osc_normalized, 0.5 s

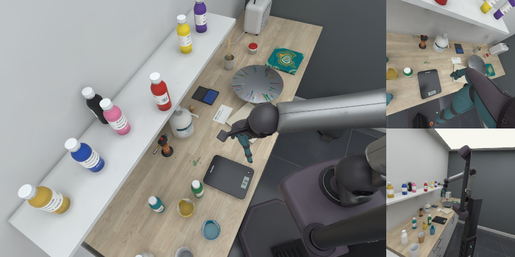R 260 270 1343, -28 -1 -96, 96 3 -28, 96, tips 15 -12 123, 24 105 124, 6 106 125, -10 40 66, -22 39 60. Camera -41 457 2036, 52 -6 -85, -28 -96 -10

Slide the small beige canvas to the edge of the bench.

[0.531, -0.223, -0.469, 0.082, -0.031, -0.048, -1.00, 0.000, 0.000, 0.000, 0.000, 0.000, 0.000, 0.000, 0.000, 0.000, 0.000, 0.000, 0.000, 0.000, 0.000, 0.000]
